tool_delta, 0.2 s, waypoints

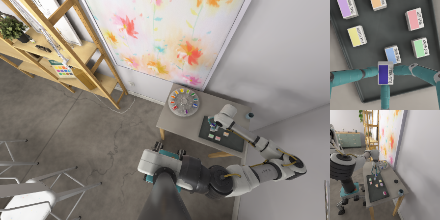R 382 1062 284, 0 100 0, -92 0 -40, 26, tips 0 -18 199, 18 11 199, -16 9 199. Base. Camera 1128, -1 93 36, 100 1 0

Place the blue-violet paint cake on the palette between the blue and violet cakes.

R444523500500500509485t500507498i491493497m507496498 B500500500
